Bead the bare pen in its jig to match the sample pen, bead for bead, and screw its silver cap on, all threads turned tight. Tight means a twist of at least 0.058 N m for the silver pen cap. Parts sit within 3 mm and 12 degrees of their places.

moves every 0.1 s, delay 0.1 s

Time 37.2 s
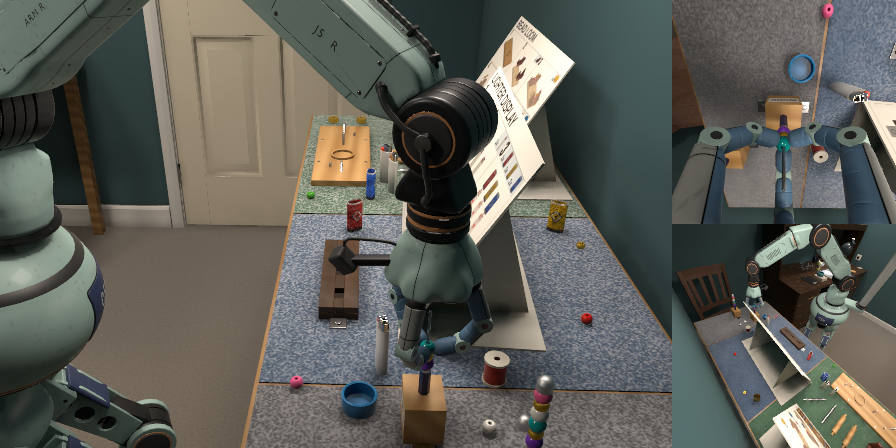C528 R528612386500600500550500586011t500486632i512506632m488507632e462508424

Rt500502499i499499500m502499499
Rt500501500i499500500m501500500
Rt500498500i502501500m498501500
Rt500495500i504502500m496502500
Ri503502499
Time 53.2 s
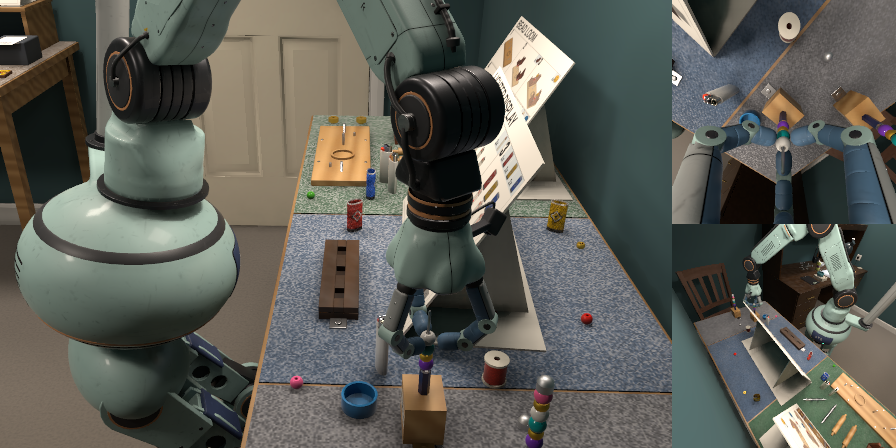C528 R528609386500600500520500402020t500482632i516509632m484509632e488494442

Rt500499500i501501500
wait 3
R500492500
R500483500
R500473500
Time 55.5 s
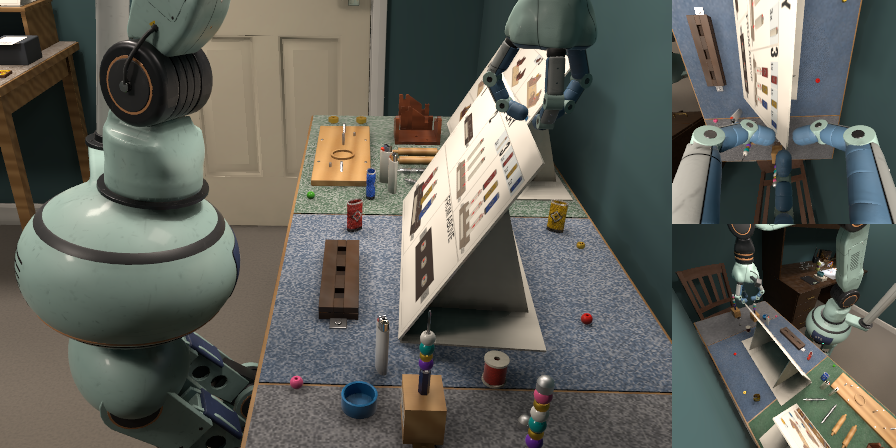C528 R563564433499600500585500448022t500481632i517509632m483509632e486484469

R531500545501484499500
R530501546500486500500
R530501546500489500500
R529503546501494499500
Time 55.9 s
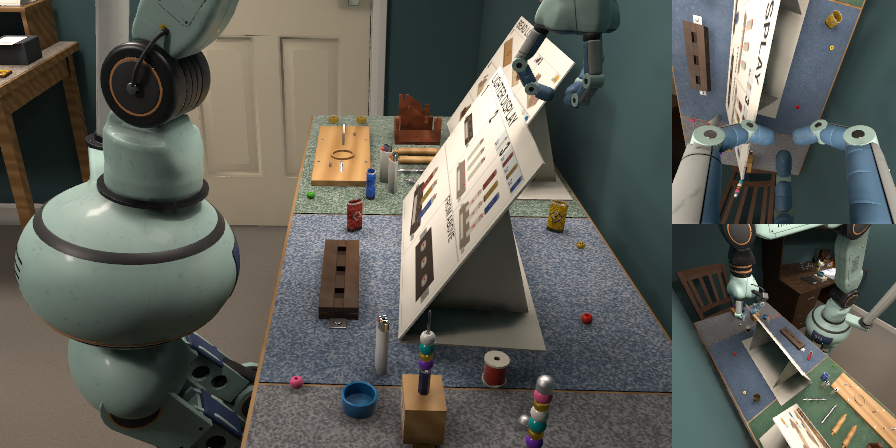C528 R577564453499600499595500468022t500481632i517509632m483509632e493488473

R529507546501498499500
R528515542
R527524538
R525534532
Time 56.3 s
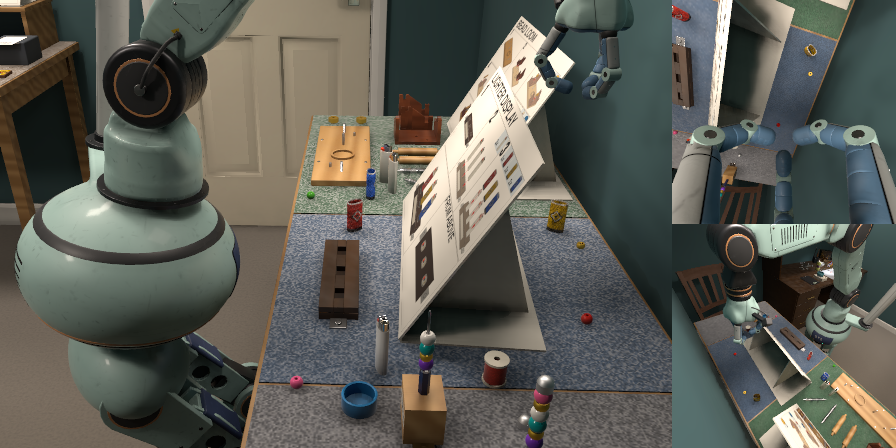C528 R589569472500600500596500472022t500481632i517509632m483509632e502495479

R522542526
R518548519
R515551514
R513552509
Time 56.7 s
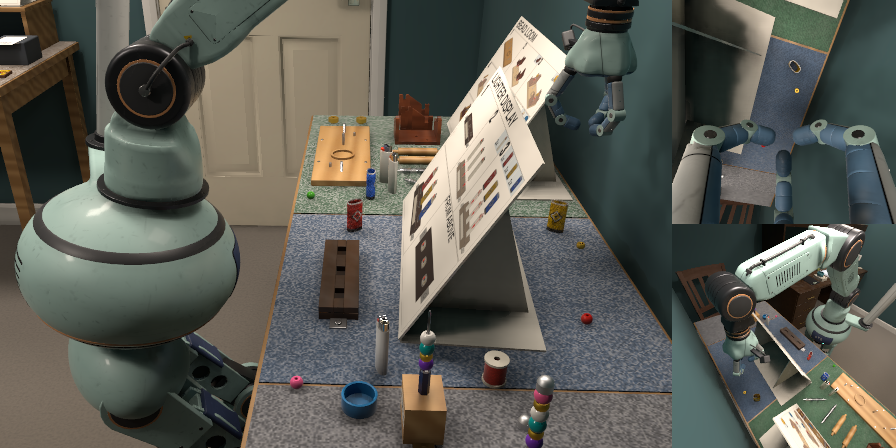C528 R599591484499600500596501472022t500481632i517509632m483509632e514508484

R512554507
R510553505
R509550504
R508543503
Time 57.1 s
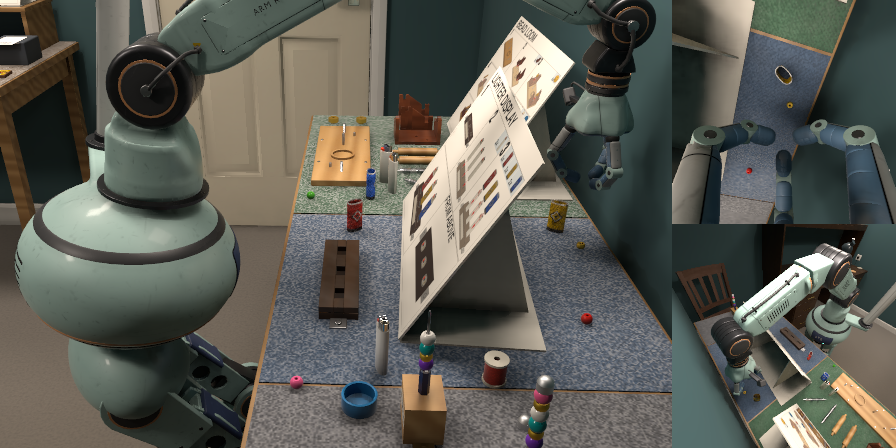C528 R603613486500600500596501471022t500481632i517509632m483509632e522520485

R507535503
R504524502
R503514501
R501507501
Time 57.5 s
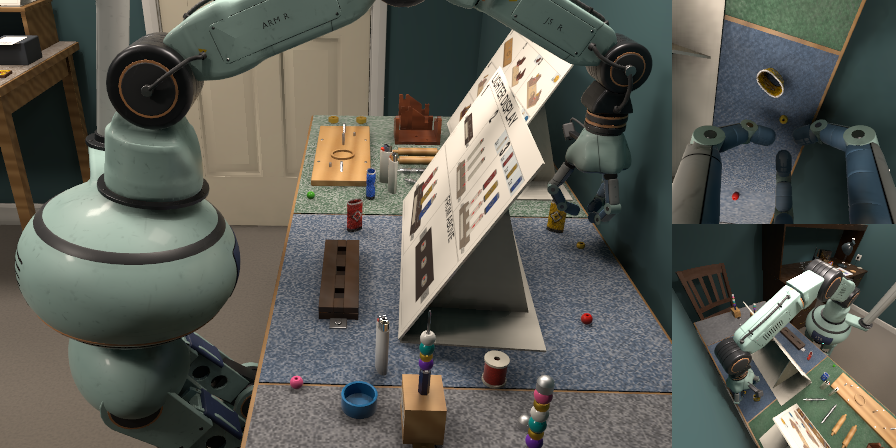C528 R605624487500600500596500471022t500481632i517509632m483509632e525527485

hold
hold
hold
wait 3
R500506499
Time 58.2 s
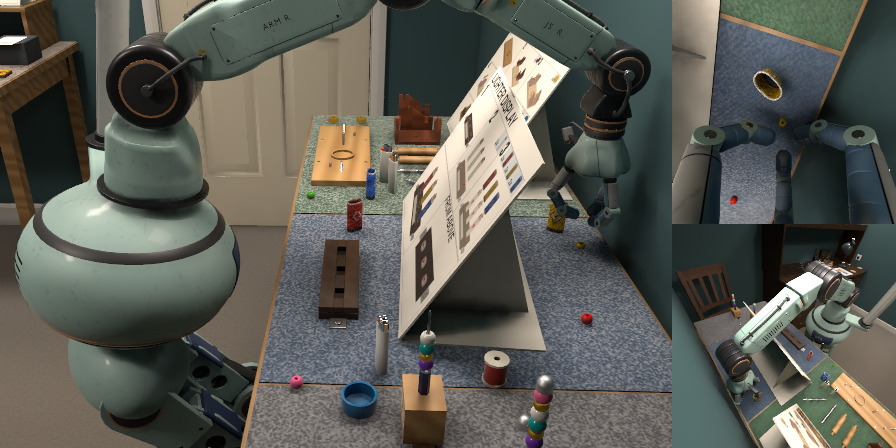C528 R605626487500600500596500471022t500481632i517509632m483509632e526528485

R500513498
R500520498
R500523498
R500520499
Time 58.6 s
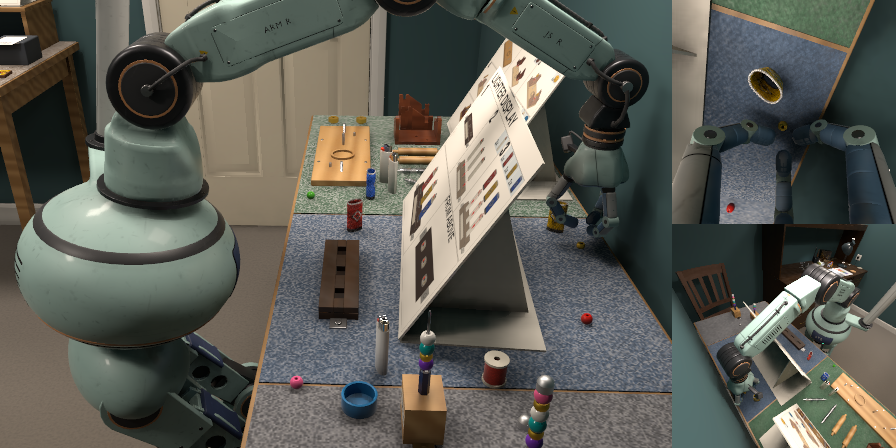C528 R605631487500600500596500471022t500481632i517509632m483509632e527531485

R500516499
R500510500
R500507500
R500504500
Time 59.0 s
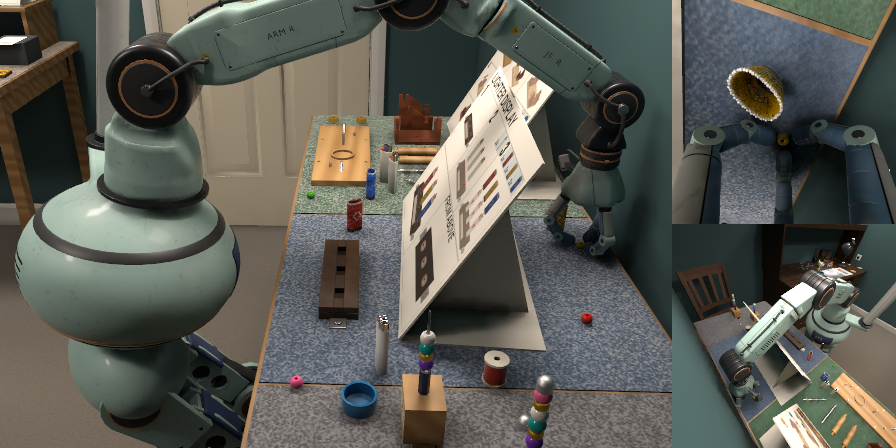C528 R605638486500600500596500471022t500481632i517509632m483509632e528535485

hold
Rt500499501i500500501m500501501
hold
Rt500504501i496498501m504498501
hold
Rt500505500i496498500m504498500
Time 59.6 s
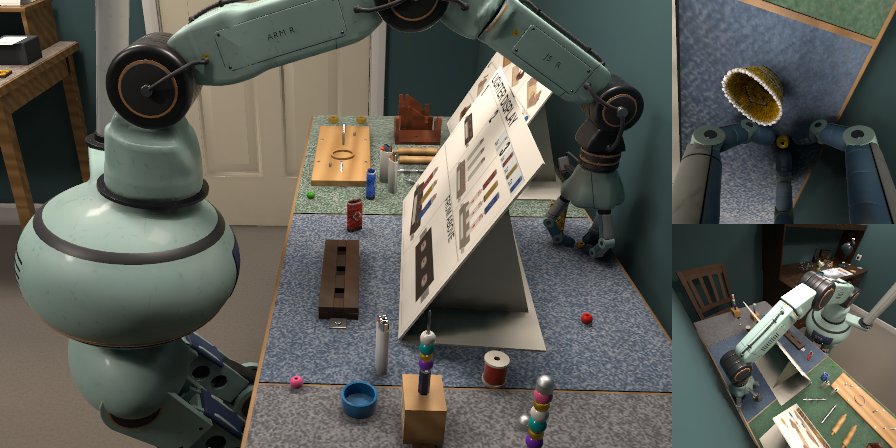C528 R606638486500600500596500471021t500481632i516509633m484509632e528535485

Rt500504500i495497500m505498500
Rt500504500m504498500
Rt500504500i496497500m504498500
Rt500500499i498499499m501499499
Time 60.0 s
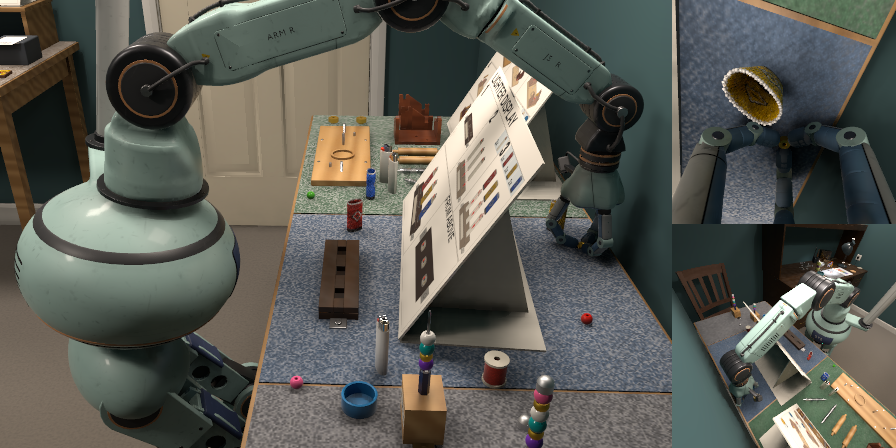C528 R606638486500600500596500471010t500487633i511507633m489507633e528535485

Rt500502497i496498496m504498496
Ri495498496m504497496
Rt500502498i496498497m504498497
hold
